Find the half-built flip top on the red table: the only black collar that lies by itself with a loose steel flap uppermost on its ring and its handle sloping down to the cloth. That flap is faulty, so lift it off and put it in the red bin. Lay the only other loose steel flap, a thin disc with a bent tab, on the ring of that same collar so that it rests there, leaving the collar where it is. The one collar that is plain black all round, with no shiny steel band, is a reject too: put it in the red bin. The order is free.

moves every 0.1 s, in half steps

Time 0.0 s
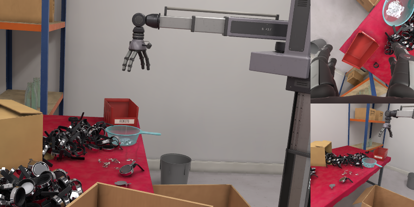C512 R480567790500600500436500423126t518426647i518574647m482574647r482426647e505506789

hold
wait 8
R500500496
R500500476500494504500t500506500i500494500m500494500r500506500
R500500450501486508500t500512500i500489500m500489500r500511500
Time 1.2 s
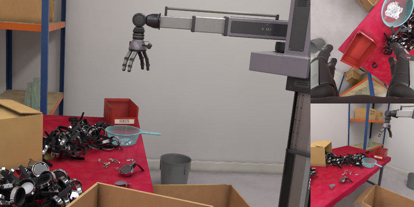C512 R480567787498600500438499421125t518429647i518570647m482570647r482430647e506506787

R500498426501480514500i500489500m500489500r500511500
R501496410501476520500t500509499i500489499m500489499r500511499
R503494406500474526500t500506500i500489500m500489500r500511500
R501490410500474528500t500506500i500489500m500489500r500511500
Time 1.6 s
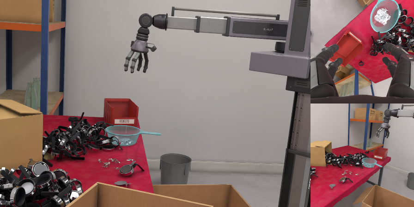C512 R480567771486599500451493413101t518441646i518558647m482558647r482442647e514506772

R501488410500476528500t500506500i500488500m500488500r500512500
R501486412500476528500t500506500i500489499m500489499r500511499
R503484406500474526500t500507500i500489494m500489494r500511494
R502482400500474524500t500508500i500488489m500488489r500512489
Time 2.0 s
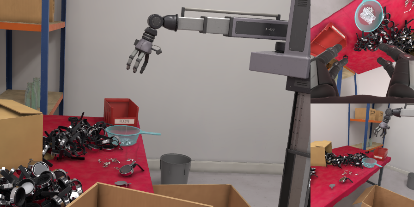C512 R480563749465594495473485405077t518449647i518542644m482542644r482458644e525506758

R502486398500474520500t500509499i500487485m500487485r500513485
R502490398501472514500t500509495i500489489m500489489r500511489
R502494392503472508500t500509492i500490494m500490494r500511494
R502498390504472504500t500509488i500490498m500490498r500510498
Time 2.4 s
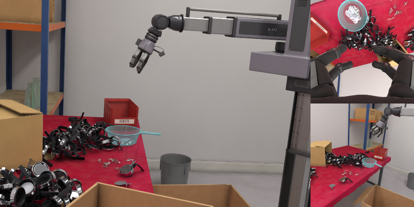C512 R481561727458590489493485401051t518461641i518528631m482528631r482472631e530506742

R502500392504472504500t500512488i500494499m500494499r500506499
R502498394504472504500t500510492i500494500m500494500r500506500
R504498393504474502500t500508496i500495500m500495500r500505500
R504498391504474502500t500506499r500504500
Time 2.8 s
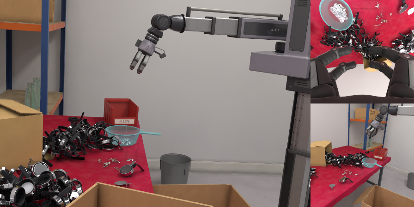C512 R481561704459590485512489401032t518473631i518521631m482521631r482480631e530506725

R502500396504474504500t500505500
R502498396504474504500t500507500
R504500395504474502500t500503499i500497499m500497499r500503499
R504502393504474500500t500506497i500491496m500491496r500509496
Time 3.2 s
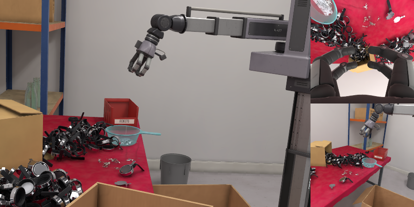C512 R482561682461590480531493405023t518479630i518518630m482518630r482482630e529506707

R504504391506474498500t500500499i500499500m500499500r500501500
R504506391508476495500t500501501i500502501m500502501r500498501
R502508394508476493500t500500502i500505502m500505502
R502508394508476493500
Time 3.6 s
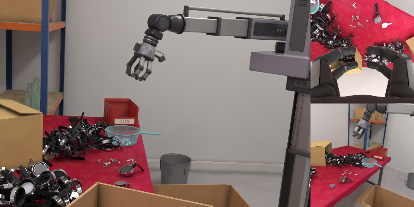C512 R483563659467592479547497412022t518481631i518518630m482518630r482482630e525506688

R504506391506476496500
R506504393504476498500
R505500403502478500500
R502500420502482502500
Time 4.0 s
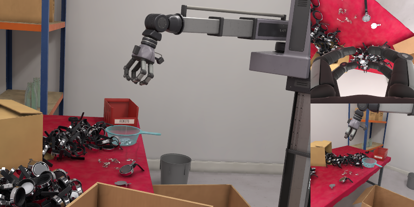C512 R484563640472593478559499419022t518481631i518519631m482519631r482482631e522506669

R503498438500486504500
R503498456500490504500
R502498478
hold
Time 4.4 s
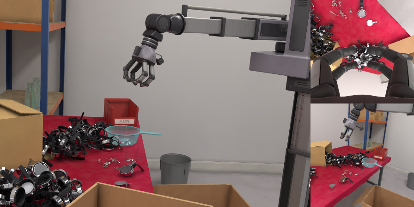C512 R485563630471593476565501424022t518481631i518519631m482519631r482482631e522506660

R498500500
hold
R500500500
hold
R500502500
R500510500e500510502
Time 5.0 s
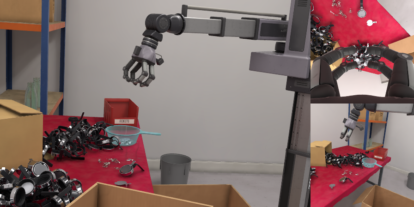C512 R485563630472593476565500424022t518481631i518519631m482519631r482482631e522506660

R500520500e500520502
R500532500e500532502
R500540500e498540502
R500550500e496544500
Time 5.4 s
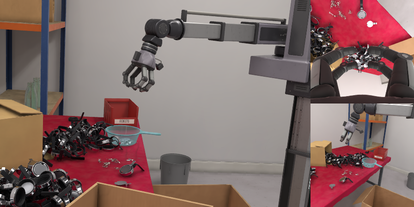C512 R485569630472593476565500424022t518481631i518519631m482519631r482482631e522512660

R500558500e494546496
R500558500e494546496
R500556500e496544498
R500554500e498546500
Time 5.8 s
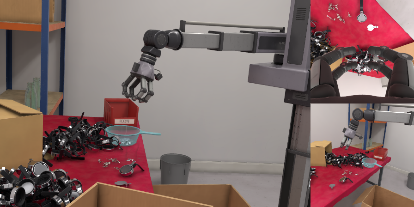C512 R485579630473593477565500424022t518481631i518519631m482519631r482482631e521522660

R500558500e498546500
R500558500e498546500
R500556500e498546500
R500554500e498546502
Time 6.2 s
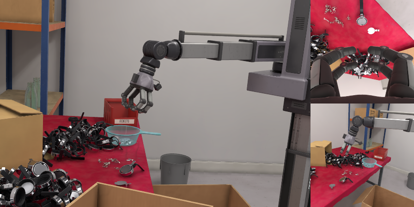C512 R485589630473593477565500424022t518481631i518519631m482519631r482482631e521532660

R500558500e498546500
R500556500e498546500
R500558500e498546500
R500556500e500546502
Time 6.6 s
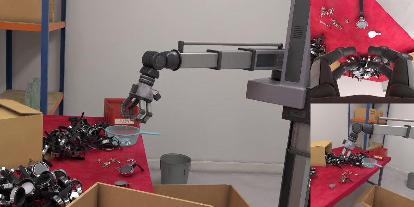C512 R485599630473593477565500424022t518481631i518519631m482519631r482482631e521542660

R500558500e498546500
R500556500e498546500
R500556500e498546500
R500556500e498546500
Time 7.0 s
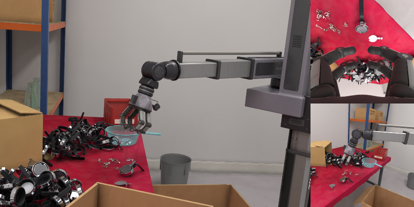C512 R485608630473593477565500424022t518481631i518519631m482519631r482482631e521552660

R500550500e502546504
R500540500e504544506
R500526500e502528504
R500512500e500512502
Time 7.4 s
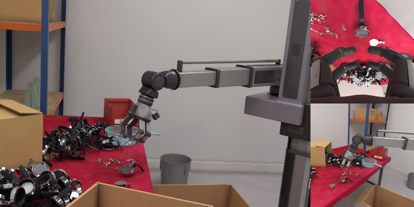C512 R485617630472593476565500424022t518481631i518519631m482519631r482482631e522560660

hold
hold
hold
R500506500e500508502
R500522500e500522502
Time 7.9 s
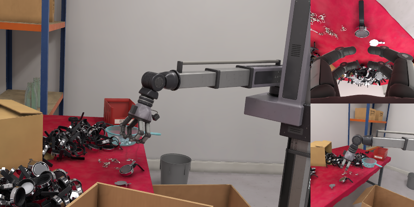C512 R485618630472593476565500424022t518481631i518519631m482519631r482482631e522561660

R500540500e498538500
R500552500e496546498
R500560500e494548496
R500558500e494546496
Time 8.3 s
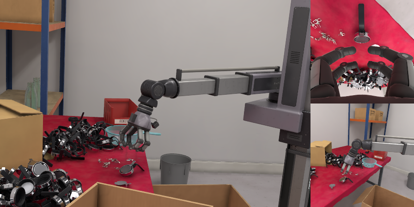C512 R485626630472593476565500424022t518481631i518519631m482519631r482482631e521570660

R500558500e496546498
R500554500e498546500
R500546500e502546504
R500530500e504532506
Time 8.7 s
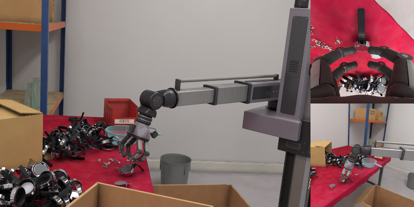C512 R485637630472593476565500424022t518481631i518519631m482519631r482482631e521580660

R500510500
hold
hold
hold
Rt500503500i500499500m500499500r500501500
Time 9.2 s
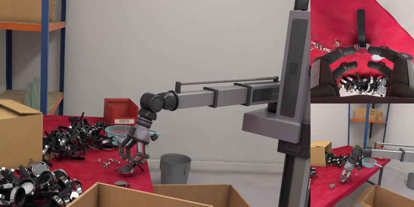C512 R485639630471593476565500424022t518481631i518519631m482519631r482482631e522581660

Rt500507500i500495500m500495500r500505500
hold
Ri500495500m500495500r500505500
Rt500503500i500495500m500495500r500505500
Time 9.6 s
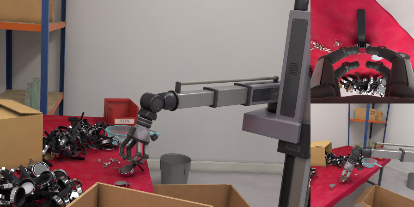C512 R485639630471593476565500424011t518487631i518514631m482514631r482486631e522581660

Ri500495500m500495500r500505500
Rt500503500i500495500m500495500r500505500
Rt500504500i500495500m500495500r500505500
Rt500502500i500498500m500495500r500505500
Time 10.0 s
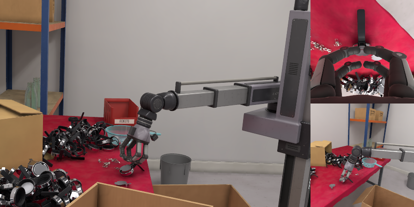C512 R485639630471593476565500424005t518490632i518510631m482509631r482491631e522581660

Rt500500499m500497500r500502500
Rt500502497i500495497m500498498r500502498
Rt500504496i500492495m500495496r500505496
hold
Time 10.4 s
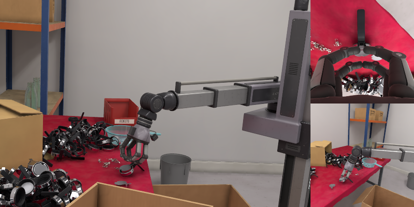C512 R485639630471593476565500424005t518489631i518510631m482507630r482493630e522581660

Rt500506497i500491495m500495497r500506497
hold
hold
hold
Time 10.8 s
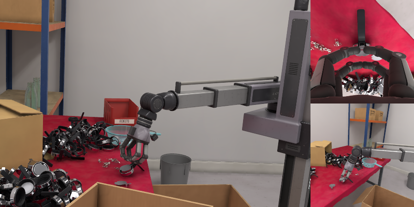C512 R485639630471593476565500424005t518490631i518510631m482506629r482494630e522581660

R500496500
R500486500e500486502
R500472500e500472502
R500456500e502462504
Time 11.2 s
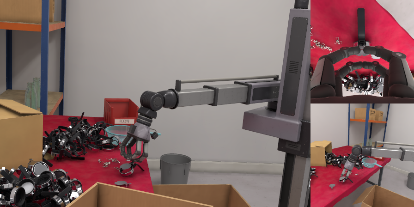C512 R485636630472593476565500424005t518490631i518510631m482506629r482494630e522579660

R500444500e504454506
R500438500e507454508
R500440500e504454506
R500444500e500454502
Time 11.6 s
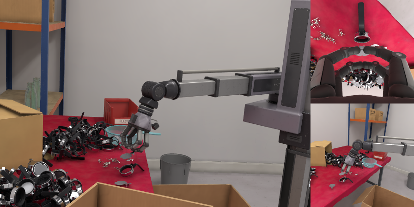C512 R485625630470592475565500424005t518490631i518510631m482506629r482494630e522569661

R500444500e500456502
R500446500e500454502
R500444500e500454502
R500446500e500454500
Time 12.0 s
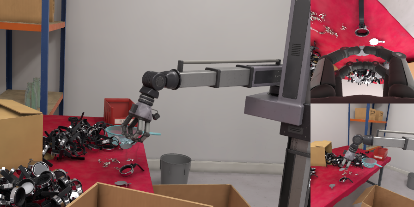C512 R485615630470592475565500424005t518490631i518510631m482506629r482494630e522559661

R500454500e496454498
R500468500e494466496
hold
hold
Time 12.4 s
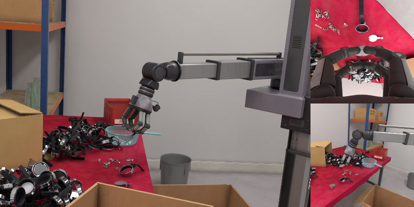C512 R485609630472593476565500424005t518490631i518510631m482506629r482494630e522552660

hold
hold
R496500524500506500500
R492502553500516498500
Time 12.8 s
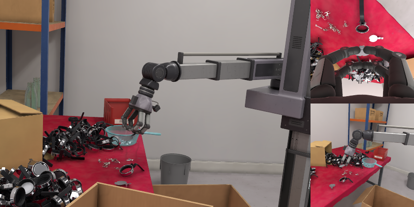C512 R485609630471593476565500424005t518490631i518510631m482506629r482494630e522552662

R486500583498524498500
R484500602498530500500
R482498612494534500500
R484496611492536503500
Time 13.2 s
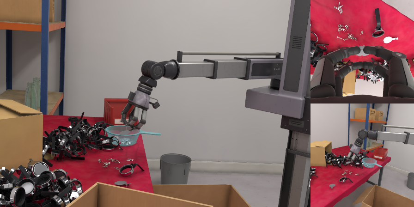C512 R481609651468593480547498412005t518490631i518510631m482506629r482494630e521552677

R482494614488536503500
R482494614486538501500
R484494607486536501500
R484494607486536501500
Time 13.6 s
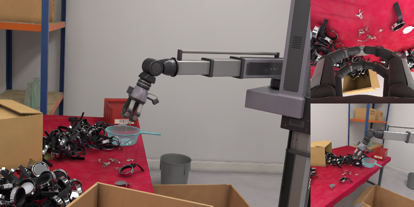C512 R477607675462590481522489403005t518490631i518510631m482506629r482494630e523552698

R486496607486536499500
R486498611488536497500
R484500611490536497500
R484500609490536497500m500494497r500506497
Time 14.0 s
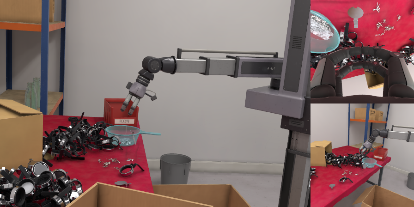C512 R474607698458589483497480402000t518493629i518505629m482506629r482494630e523552718

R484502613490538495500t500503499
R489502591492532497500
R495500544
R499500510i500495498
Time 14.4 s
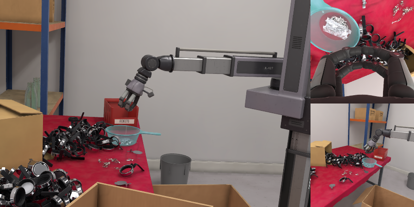C512 R471607716457589486476474406000t518493630i518505629m482506630r482494630e522552732

hold
R502500498502500500500i500496498
R507500487508504501500t500499499i500501499m500499499r500500499
R512500475514506505500t500492501i500509500m500508500r500492500
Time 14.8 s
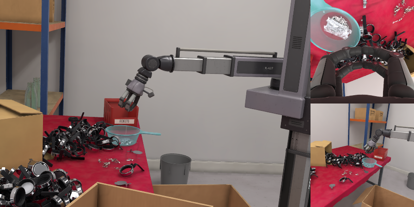C512 R472607715457589489475477406000t518493630i518505629m482506630r482494630e522552730

R517496465523508508500t500489502i500512501m500512501r500487501
R519490460527510512500t500491501i500511502r500489501
R521482456527512514500
R521478456523510516500m500502500r500498500
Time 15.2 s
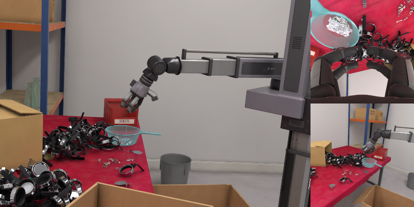C512 R475606709451587505471489405017t518483631i518516630m482517630r482483630e529552713

R519474460521508518500i500501500
R516476469517508517500
R512480477513506513500
R509486483507504510500
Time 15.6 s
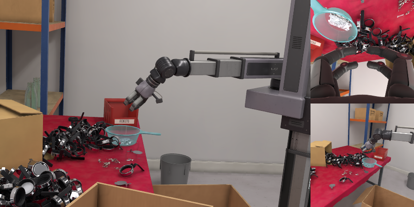C512 R479600701442579520466499406020t518482630i518518631m482518630r482482630e537552701

hold
hold
hold
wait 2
R500504500
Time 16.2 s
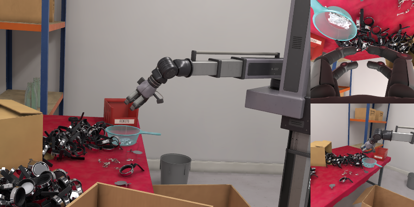C512 R479599700440577522465499406020t518482630i518518631m482518630r482482630e538552699

R500516500e500516498
R500530500e500530498
R500542500e498540500
R500554500e496544500
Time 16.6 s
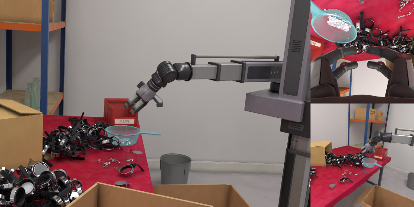C512 R479603700440577522465499406020t518482630i518518631m482518630r482482630e538557699

R500558500e494546500
R500558500e494546500
R500558500e496546500
R500552500502500504500e500546498
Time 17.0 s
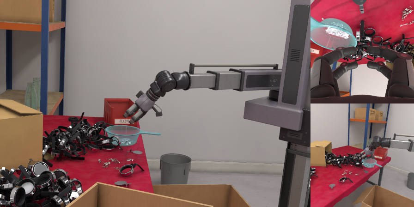C512 R479615700441578522465499406020t518482630i518518631m482518630r482482630e537568700

R500552500e500544498
R500554500e500546498
R500552500e500546500
R500554500e500544500
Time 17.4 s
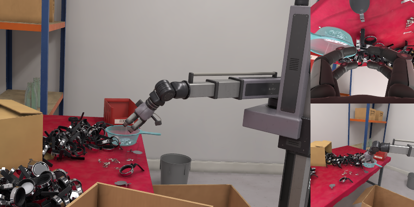C512 R479625700441578522465500406020t518482630i518518631m482518630r482482630e537577699

R500552498e500544500
R500548500e502546498
R500538500e506542498
R500522500e504526500
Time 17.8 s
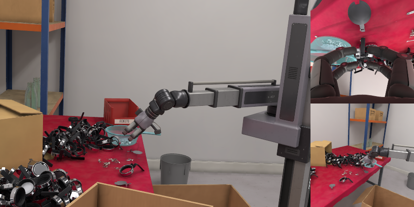C512 R479634700440577522465500406020t518482630i518518631m482518630r482482630e538587699

hold
hold
hold
hold
R500500498
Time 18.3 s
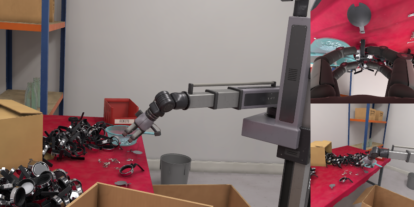C512 R479635700440576522465500406020t518482630i518518631m482518630r482482630e538588699

R500502496
R500502496
hold
hold
hold
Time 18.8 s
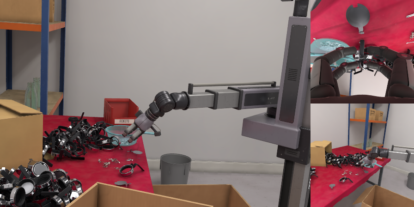C512 R479635699440577522465500406020t518482630i518518631m482518630r482482630e538588698

R500504500
R500518500e500518500
R500536500e500534500
R500548500e498546500
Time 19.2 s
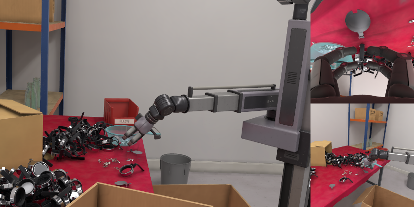C512 R479640699440577522465500406020t518482630i518518631m482518630r482482630e538592698

R500548500e500546500
R500538500e500536500
R500518500
hold
